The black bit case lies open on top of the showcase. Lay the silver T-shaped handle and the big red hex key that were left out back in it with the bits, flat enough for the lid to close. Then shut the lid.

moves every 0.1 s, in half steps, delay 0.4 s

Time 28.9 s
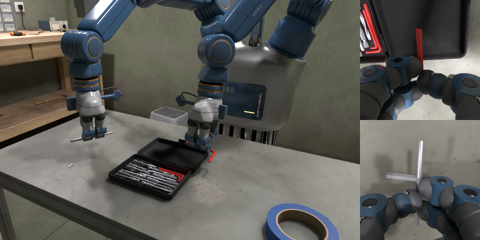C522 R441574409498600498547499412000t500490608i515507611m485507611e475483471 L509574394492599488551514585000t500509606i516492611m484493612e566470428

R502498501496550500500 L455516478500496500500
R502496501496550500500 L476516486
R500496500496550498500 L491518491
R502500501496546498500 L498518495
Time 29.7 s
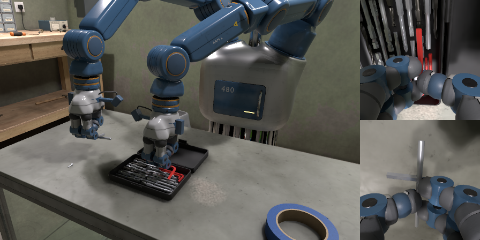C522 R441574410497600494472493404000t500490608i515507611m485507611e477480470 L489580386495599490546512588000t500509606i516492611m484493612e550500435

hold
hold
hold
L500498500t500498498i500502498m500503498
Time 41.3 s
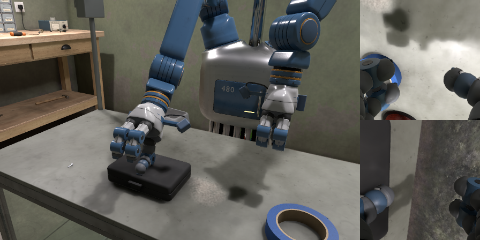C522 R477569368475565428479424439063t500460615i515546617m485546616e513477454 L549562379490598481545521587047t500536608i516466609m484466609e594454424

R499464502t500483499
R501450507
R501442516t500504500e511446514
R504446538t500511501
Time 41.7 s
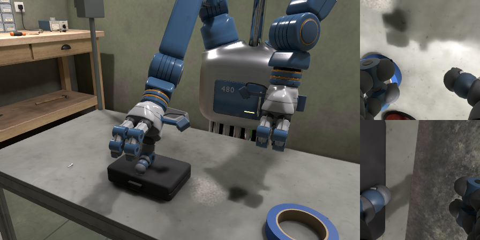C522 R477567367475565428478424439070t500453615i515546617m485546616e513474455 L548563378490598481545521587047t500536608i516466609m484466609e594454424

R508452557t500512501
R506460570t500508500
R507470577
R507480577
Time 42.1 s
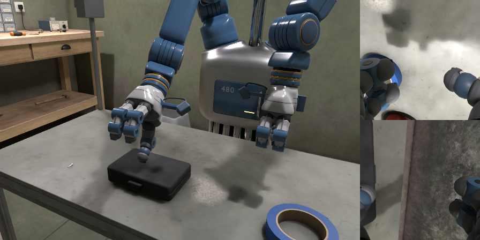C522 R477556370475564428479423439081t500442615i515546617m485546616e515463458 L548562378491598481545521587047t500536608i516466609m484466609e594454424

R508486571
R505490558t500501500
R503494544
R503498526
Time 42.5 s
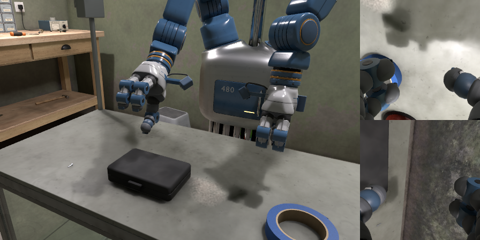C522 R479549386475564428478423440071t500452615i515546617m485546616e517449464 L548562378491598481545521587047t500536608i516466609m484466609e594454424

hold
hold
hold
hold
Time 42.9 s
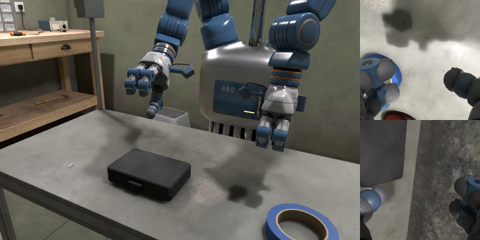C522 R480547398475564428478423439070t500453615i515546617m485546616e517444467 L548562378491598481545521587047t500536608i516466609m484466609e594454424

hold
hold
hold
hold
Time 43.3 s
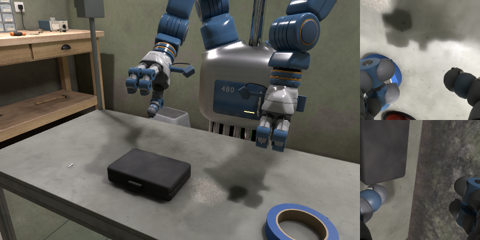C522 R480547398475564428478423439070t500453615i515546617m485546616e517444467 L548562378491598481545521587047t500536608i516466609m484466609e594454424

hold
hold
hold
hold
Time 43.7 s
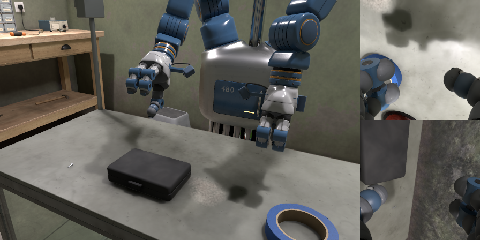C522 R480547398475564428478423439070t500453615i515546617m485546616e517444467 L548562378490598481545521587047t500536608i516466609m484466609e594454424

done
